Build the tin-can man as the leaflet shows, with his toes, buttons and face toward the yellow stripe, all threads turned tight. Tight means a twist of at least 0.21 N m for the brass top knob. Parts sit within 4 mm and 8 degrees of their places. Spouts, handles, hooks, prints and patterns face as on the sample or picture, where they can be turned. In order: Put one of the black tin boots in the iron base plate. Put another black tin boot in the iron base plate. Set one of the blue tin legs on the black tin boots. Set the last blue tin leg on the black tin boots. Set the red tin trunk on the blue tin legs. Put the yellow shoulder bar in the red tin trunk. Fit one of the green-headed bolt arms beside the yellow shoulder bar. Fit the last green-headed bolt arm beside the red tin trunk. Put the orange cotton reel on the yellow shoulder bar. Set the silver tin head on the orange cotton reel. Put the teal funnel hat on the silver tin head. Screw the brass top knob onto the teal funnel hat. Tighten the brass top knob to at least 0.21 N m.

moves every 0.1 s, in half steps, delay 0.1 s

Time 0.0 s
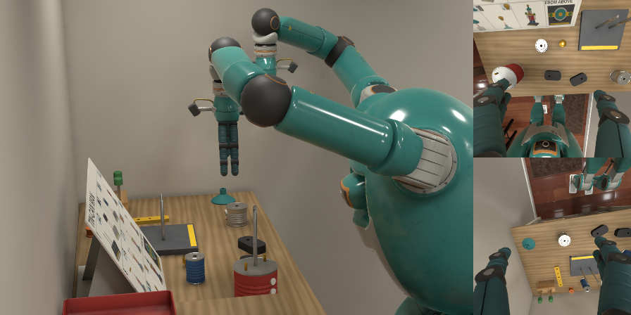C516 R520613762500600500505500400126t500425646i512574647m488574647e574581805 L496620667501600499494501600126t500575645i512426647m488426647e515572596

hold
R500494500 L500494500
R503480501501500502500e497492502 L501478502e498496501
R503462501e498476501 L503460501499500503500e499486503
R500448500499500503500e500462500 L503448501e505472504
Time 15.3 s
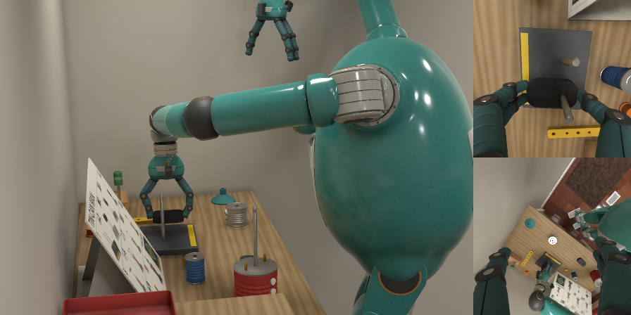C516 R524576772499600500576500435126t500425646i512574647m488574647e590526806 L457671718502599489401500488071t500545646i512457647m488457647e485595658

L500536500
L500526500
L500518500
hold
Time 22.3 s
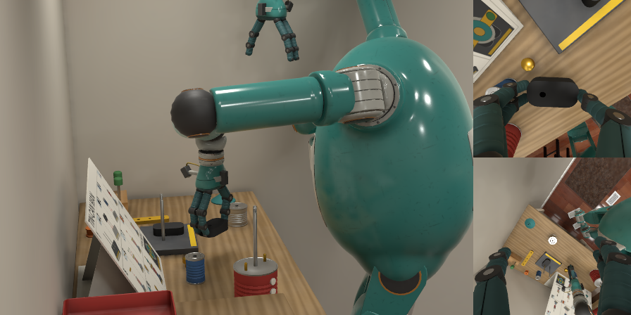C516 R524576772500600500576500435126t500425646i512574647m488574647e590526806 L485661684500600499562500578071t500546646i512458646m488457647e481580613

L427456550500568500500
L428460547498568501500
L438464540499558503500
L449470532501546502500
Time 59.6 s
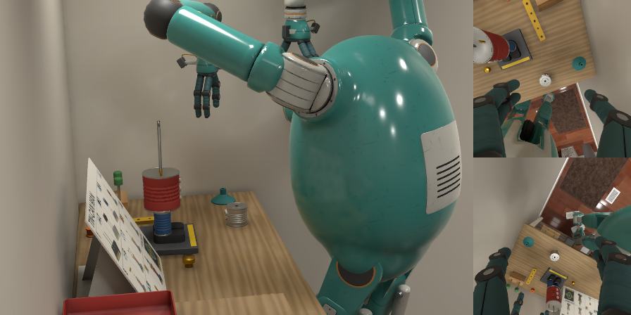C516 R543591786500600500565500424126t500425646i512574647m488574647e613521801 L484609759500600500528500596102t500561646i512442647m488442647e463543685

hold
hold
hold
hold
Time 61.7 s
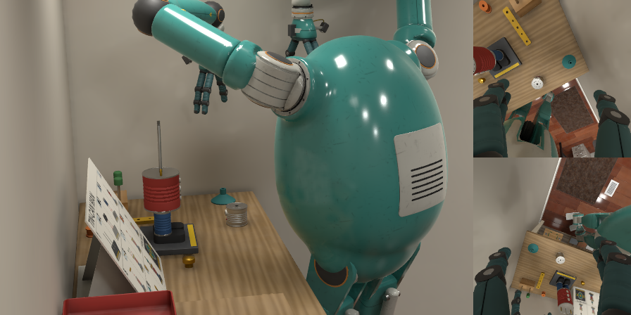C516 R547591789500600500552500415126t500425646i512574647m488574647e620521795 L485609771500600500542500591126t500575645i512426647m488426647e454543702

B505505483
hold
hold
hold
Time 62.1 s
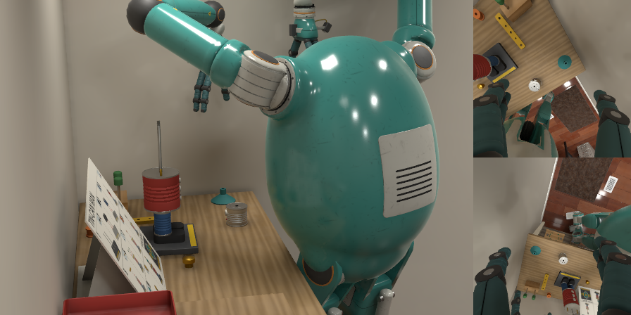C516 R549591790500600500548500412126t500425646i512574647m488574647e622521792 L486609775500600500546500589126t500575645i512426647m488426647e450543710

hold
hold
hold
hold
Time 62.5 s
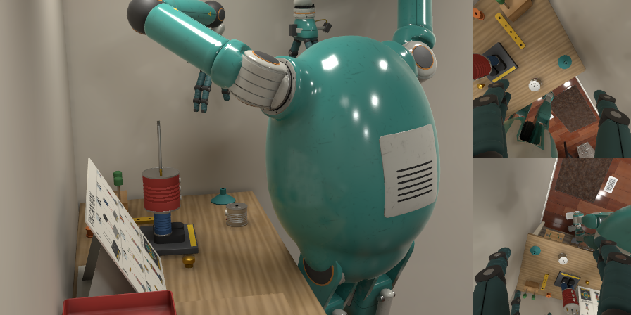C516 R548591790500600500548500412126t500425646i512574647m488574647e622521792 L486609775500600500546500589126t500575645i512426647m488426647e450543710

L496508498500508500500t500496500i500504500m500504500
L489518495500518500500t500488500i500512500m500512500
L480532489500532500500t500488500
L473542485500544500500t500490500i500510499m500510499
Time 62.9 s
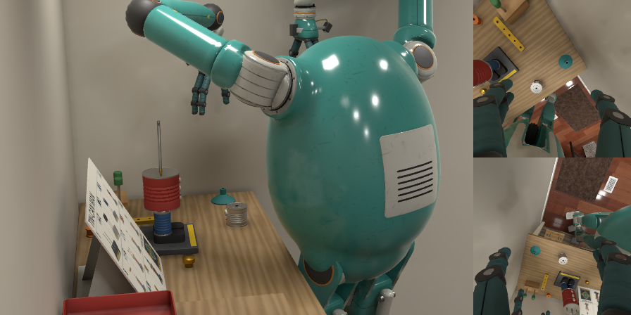C516 R549591790500600500548500412126t500425646i512574647m488574647e622521792 L484611775500600500554500584117t500568646i512434647m488433648e449544709

L464556479500558500500t500493500i500510499m500509499
L460564477501568502500t500494500i500511500m500510500
L459568475501572502500t500494500i500512500m500511500
L457570476498576501500t500494499i500512499m500512500
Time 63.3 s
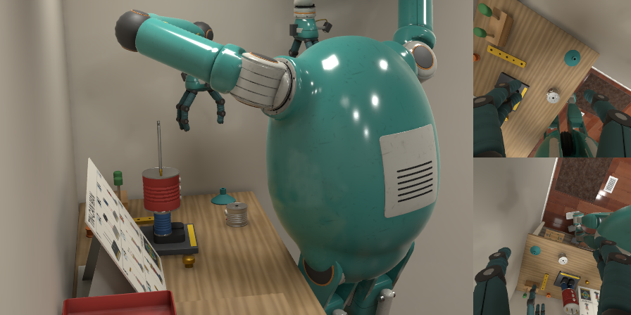C516 R549591790500600500548500412126t500425646i512574647m488574647e622521792 L475626769500600500589500546093t500557646i512448647m488447647e442554703

L457570476498574501500t500493499i500512495m500511497e477536474
L457570476501574502500t500493500i500512490m500511493e479534473
L457570476501574502500t500492500i500513485m500512486e481536472
L458570473500574500500t500491497i500511488m500512486
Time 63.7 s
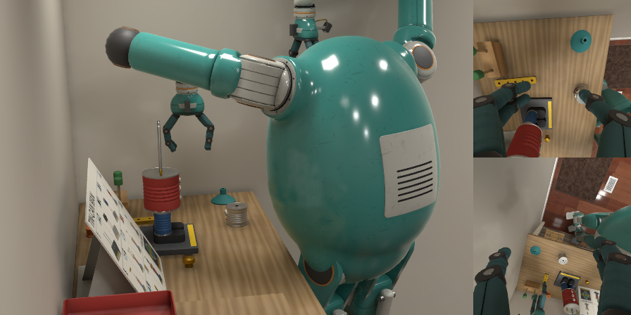C516 R549591790500600500548500412126t500425646i512574647m488574647e622521792 L466641764500600500600500492069t500549646i512464638m488462640e437563698

L456568474500574500500t500491493i500503493m500509490
L457570476500576500500t500491490i500503498m500504496
L457570476501576502500t500487487m500502499
L456570474501574502500t500490494i500503499m500502499
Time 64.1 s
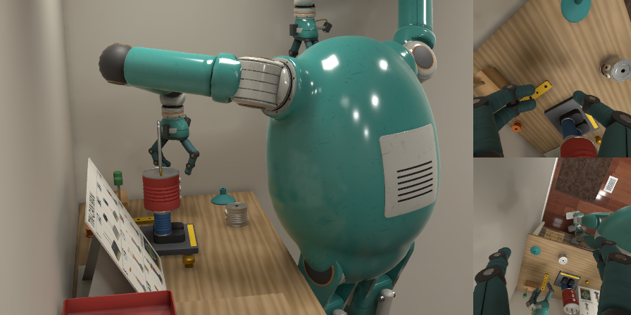C516 R549591790500600500548500412126t500425646i512574647m488574647e622521792 L458654759501600500584500446051t500539638i512469631m488470631e435569693

L457570476499574503500t500493502i500507498m500506498
L458568478498572501500t500504503i500501500m500501500e495528486
L464560479500564500500t500501496i500499501m500499501e497524488
L470548482500552500500t500500494i500497501e497520488
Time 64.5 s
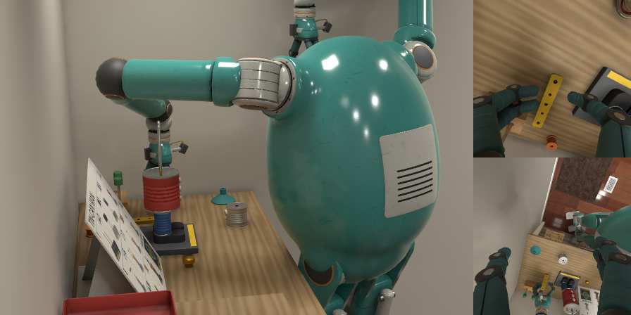C516 R549591790500600500548500412126t500425646i512574647m488574647e622521792 L449669754500600500545499411042t500532636i512474630m488473630e433577689

L478536486501540502500
L485522493501524502500t500497499i500504499m500504499
L493508497500512500500t500499499i500499500m500499500
Li500499500m500499500
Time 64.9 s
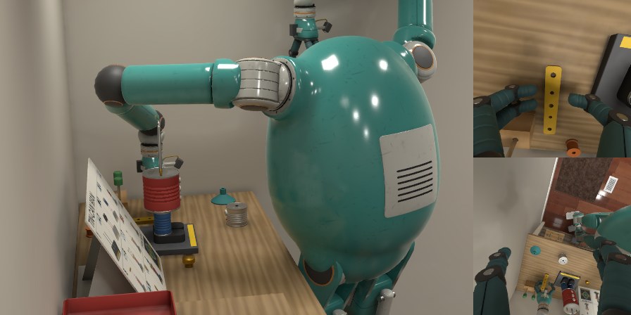C516 R549591790500600500548500412126t500425646i512574647m488574647e622521792 L445676752500600500520500402040t500530630i512473630m488473630e433581687

hold
L500500500
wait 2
L503514501501500502500
L506528501504500502500
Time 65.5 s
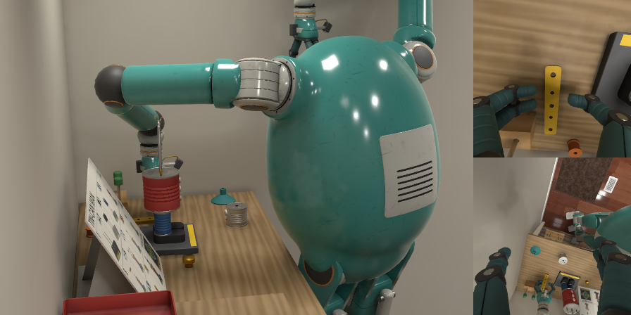C516 R549591790500600500548500412126t500425646i512574647m488574647e622521792 L445676752500600500520500402042t500530629i512471630m488471631e433581687

L504542499
L502548499t500495500i500504500m500504500
L503540501t500487500i500512500m500512500
L500526500m500512500
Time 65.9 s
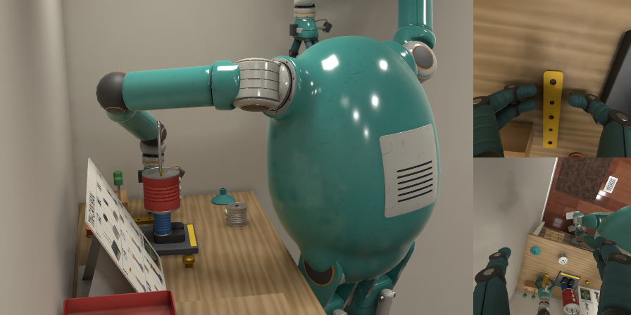C516 R549591790500600500548500412126t500425646i512574647m488574647e622521792 L446684752499600502520502402041t500530629i512472630m488472631e434586689

L500514500t500491500i500512500m500512500
Lt500505501i500500499m500500499
Lt500501499i500503498m500503498
L501510497t500495496i500507496m500507496
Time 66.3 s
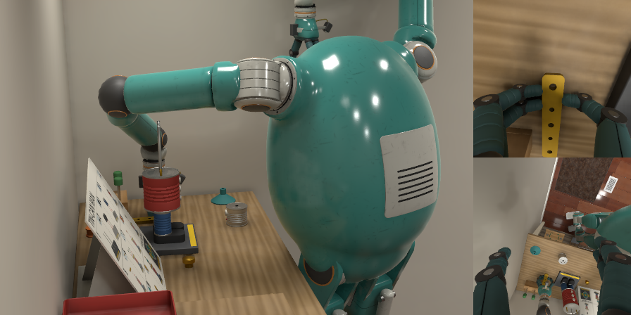C516 R549591790500600500548500412126t500425646i512574647m488574647e622521792 L446687752499600502520502402024t500521629i512480631m488481631e434587689

Lt500490495i500510495m500510495
hold
Lt500488495i500512496m500512496
hold
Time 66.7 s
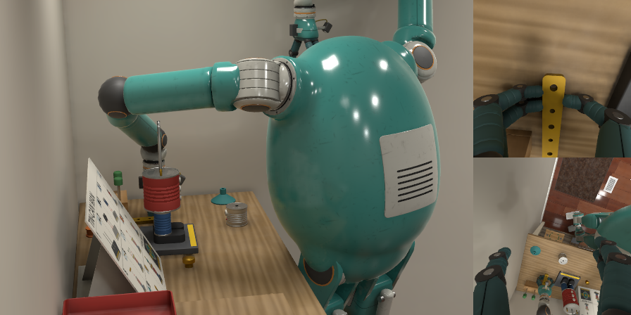C516 R549591790500600500548500412126t500425646i512574647m488574647e622521792 L446687752499600502520502402023t500522627i512482629m488482629e434588689

hold
L501492497500498500500
L499476496500496500500
L499446496500488500500
L500420490500474500500
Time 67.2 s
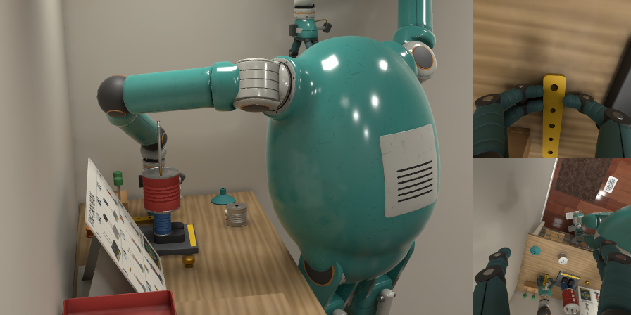C516 R548591790500600500548500412126t500425646i512574647m488574647e622521792 L446684752499600502522502403022t500522628i512483630m488483630e433584688

L502396482500458500500
L500382476499446498500e494426456
L499376474499440498500e497426453
L499374474499438498500e502430453
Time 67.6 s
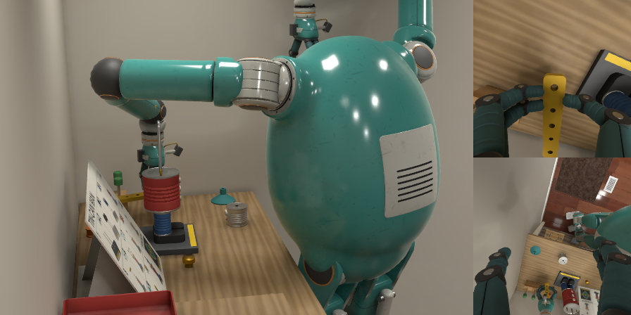C516 R549591790500600500548500412126t500425646i512574647m488574647e622521792 L445660747499600502553502415022t500522628i512483630m488483630e432569678

L500376471498438497500e504436453
L499374474499438498500e509438453
L501378473499438498500e511446456
L500380468499438498500e514448457
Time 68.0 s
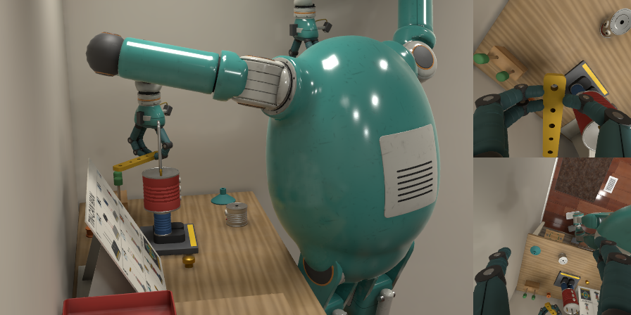C516 R549591790500600500548500412126t500425646i512574647m488574647e622521792 L445633741499600501586502448022t500522628i512483630m488483630e433556668

L499392457498438497500
L499408445498442497500
L496428437499448498500
L498450436500456500500
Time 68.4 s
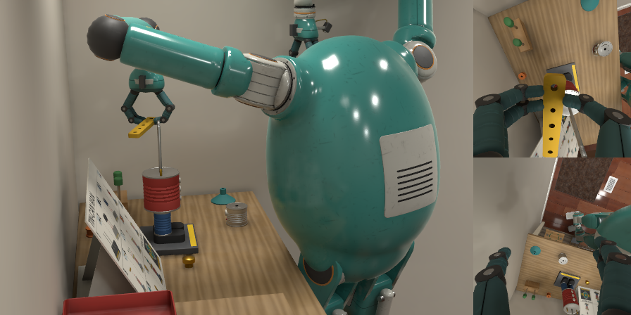C516 R549591790500600500548500412126t500425646i512574647m488574647e622521792 L445611731500600500600500491022t500522628i512483630m488483630e437548655

L499470450500470500500
L499484467499482498500
L499494484497490499500
hold
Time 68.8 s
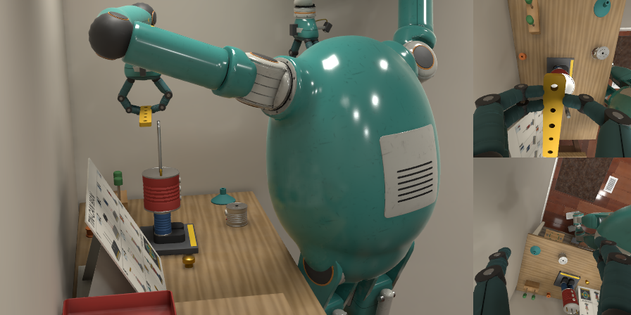C516 R549591790500600500548500412126t500425646i512574647m488574647e622521792 L445605721500600500599500511022t500522628i512483630m488483630e439548647

hold
hold
hold
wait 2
L511502502
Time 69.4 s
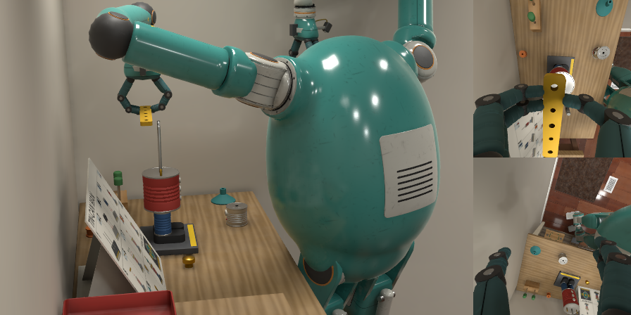C516 R549591790500600500548500412126t500425646i512574647m488574647e622521792 L445605721500600499599500512022t500522628i512483630m488483630e439548647

L522504504
L532506507498500501500
L534510508
L522512504
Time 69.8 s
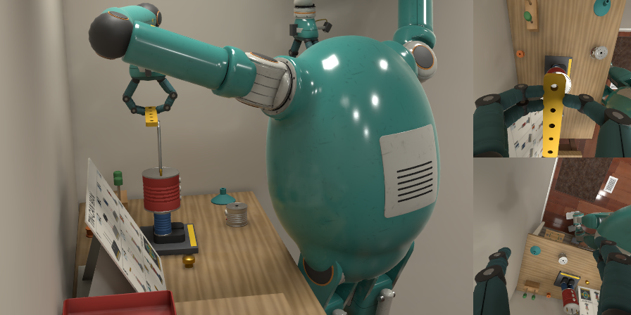C516 R549591790500600500548500412126t500425646i512574647m488574647e622521792 L450606722499600499599501512022t500522628i512483630m488483630e439547649

L510514500
L502516499499498498500
L500514500
L500510500
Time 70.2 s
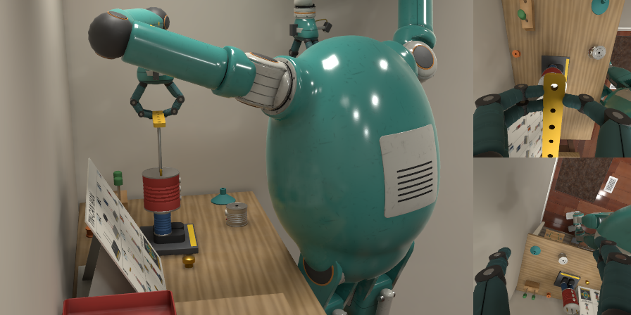C516 R549591790500600500548500412126t500425646i512574647m488574647e622521792 L452609723500600498599501513022t500522628i512482630m488483630e438548650

hold
hold
hold
L500494500
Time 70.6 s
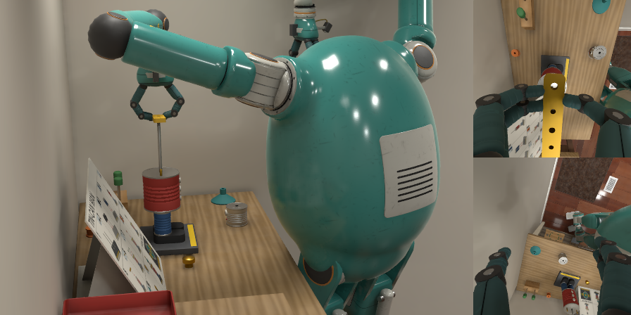C516 R549591790500600500548500412126t500425646i512574647m488574647e622521792 L452609723500600498599501513022t500522628i512483631m488483629e438548650

L499484498
L494480499
L489480498
L481486496
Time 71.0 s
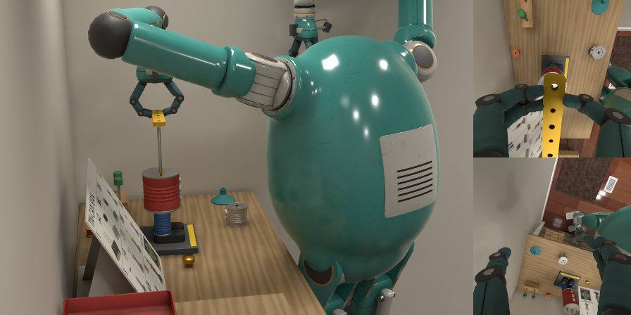C516 R549591790500600500548500412126t500425646i512574647m488574647e622521792 L451606722500600498599501513022t500522628i512483630m488483630e438547650

L471494496
L469498494
L477498494e503498493
L488498496e503496493
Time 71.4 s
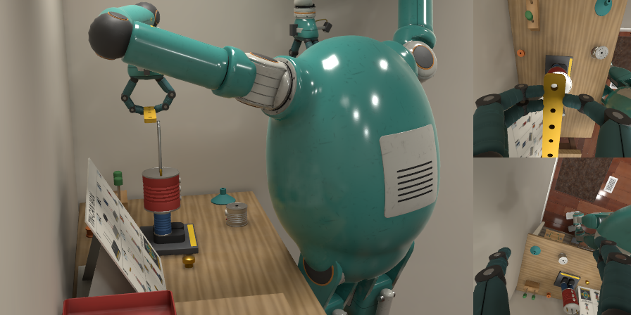C516 R549591790500600500548500412126t500425646i512574647m488574647e622521792 L446605722500600498599500513022t500522628i512483630m488483630e439548648

Le502496499
L500500500
hold
hold
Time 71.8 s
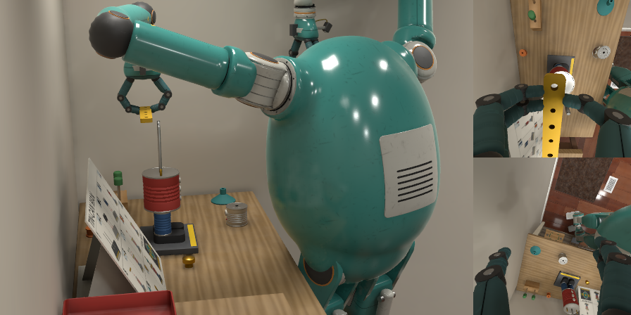C516 R549591790500600500548500412126t500425646i512574647m488574647e622521792 L445605721500600498599500513022t500522628i512483630m488483630e439547647

hold
hold
L512502504501500502500
L523504506504500502500
L533506509506500501500
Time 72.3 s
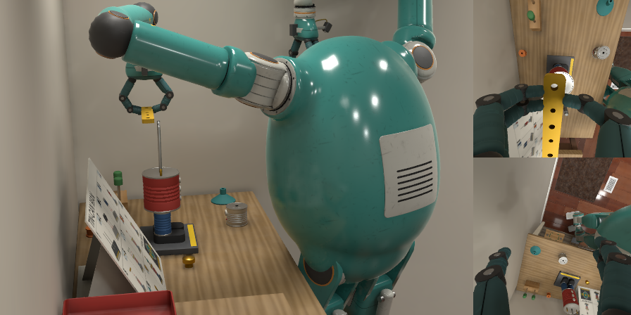C516 R549591790500600500548500412126t500425646i512574647m488574647e622521792 L447605722499600500599501513022t500522628i512483630m488483630e439547648

L533508509506500501500
L522512507
L509516503
L503516501
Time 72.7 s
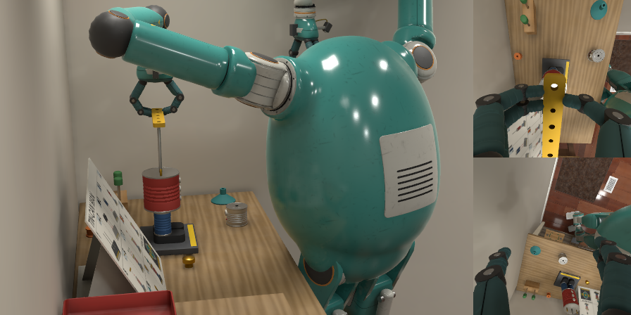C516 R549591790500600500548500412126t500425646i512574647m488574647e622521792 L452607723498600502599502513022t500522628i512483630m488483630e439547648

L500512500
L500508500
hold
hold
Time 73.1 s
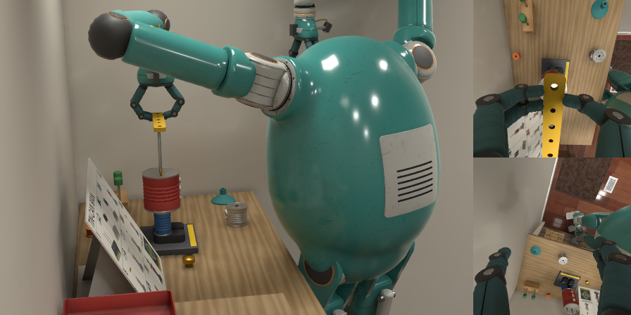C516 R549591790500600500548500412126t500425646i512574647m488574647e622521792 L452609723498600502599501513022t500522628i512483630m488483630e439548649

hold
L499510498
L500524500
L500538500
L500546500
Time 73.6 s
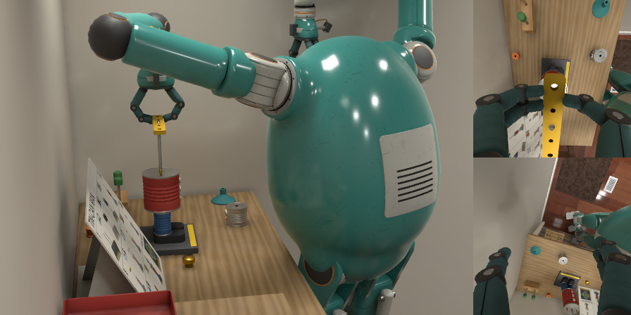C516 R549591790500600500548500412126t500425646i512574647m488574647e622521792 L452613723498600502599501513022t500522628i512483630m488483630e438549649

L498552501
L500554500
L500552500
L500550500e496508508
